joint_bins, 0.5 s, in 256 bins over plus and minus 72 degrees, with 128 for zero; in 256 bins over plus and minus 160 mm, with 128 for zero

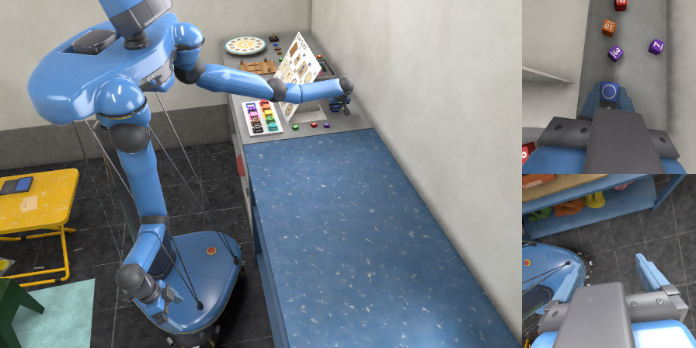R joints 73 -7 120 28 -112 -84, 258 -463 715, 40 16 -90, 38 -93 0, 94. L joints 35 58 30 -37 -80 80, 560 709 808, -22 57 -80, 93 36 0, 32. Torso joints 528. Base. Camera 761 -1110 1884, -24 74 -63, 96 28 -4

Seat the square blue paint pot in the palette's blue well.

128 128 128 128 128 128 255 127 122 149 129 117 118 0 128 128 128 128
